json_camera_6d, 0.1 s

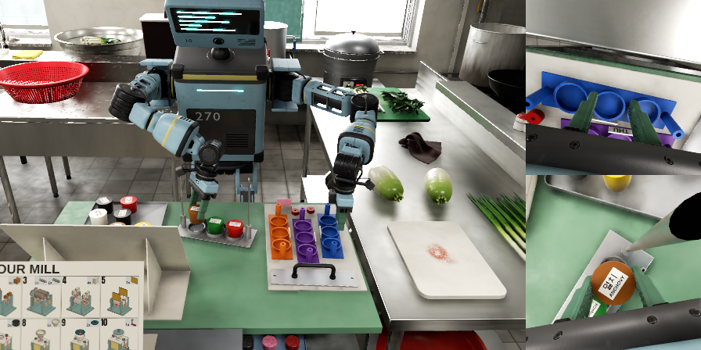R -217 118 1467, -27 91 31, -53 -41 74, 55. L 250 153 1461, -3 88 48, -3 48 -88, 46. Base. Camera 1733, 3 -88 -47
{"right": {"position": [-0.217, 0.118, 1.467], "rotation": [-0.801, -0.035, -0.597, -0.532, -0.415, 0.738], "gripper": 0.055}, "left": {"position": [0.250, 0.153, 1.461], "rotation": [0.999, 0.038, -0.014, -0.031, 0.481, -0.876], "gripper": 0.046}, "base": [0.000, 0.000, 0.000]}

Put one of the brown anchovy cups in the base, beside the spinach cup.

{"right": {"position": [-0.217, 0.118, 1.466], "rotation": [-0.802, -0.035, -0.597, -0.531, -0.415, 0.739], "gripper": 0.048}, "left": {"position": [0.247, 0.151, 1.465], "rotation": [0.999, 0.038, -0.014, -0.031, 0.481, -0.876], "gripper": 0.046}, "base": [0.000, 0.000, 0.000]}
